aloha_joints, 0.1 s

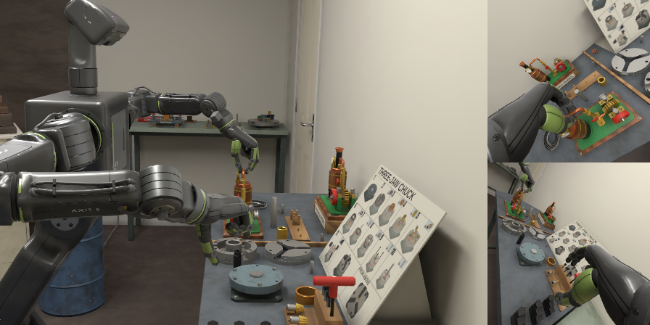R joints 101 107 -103 121 131 -43 -54, 362 -335 201, 28 30 -91, 61 68 41, 66, tips 15 6 124, 24 87 125, 7 87 125, -10 40 66, -21 39 59. L joints 63 91 -59 124 75 -61 34, 410 364 182, -2 -3 -100, -100 7 1, 4, tips 15 -37 124, 23 -56 125, 6 -55 125, -10 -43 56, -22 -42 51. Torso joints 449. Base. Camera 354 -1243 546, 3 98 -21, 100 -3 3
[1.098, 1.589, -1.027, 2.172, 1.304, -1.068, 0.597, 0.04, 0.015, -0.037, 0.124, 0.023, -0.056, 0.125, 0.006, -0.055, 0.125, -0.010, -0.043, 0.056, -0.022, -0.042, 0.051, 1.769, 1.873, -1.797, 2.115, 2.294, -0.751, -0.950, 0.69, 0.015, 0.006, 0.124, 0.024, 0.087, 0.125, 0.007, 0.087, 0.125, -0.010, 0.040, 0.066, -0.021, 0.039, 0.059, 0.449, 0.000, 0.000, 0.000]

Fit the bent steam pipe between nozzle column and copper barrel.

[1.097, 1.588, -1.028, 2.171, 1.301, -1.066, 0.599, 0.00, 0.015, -0.046, 0.122, 0.023, -0.052, 0.124, 0.006, -0.051, 0.123, -0.011, -0.042, 0.056, -0.021, -0.042, 0.051, 1.769, 1.873, -1.797, 2.115, 2.294, -0.751, -0.950, 0.69, 0.015, 0.006, 0.124, 0.024, 0.088, 0.125, 0.007, 0.087, 0.125, -0.010, 0.040, 0.066, -0.022, 0.039, 0.059, 0.449, 0.000, 0.000, 0.000]
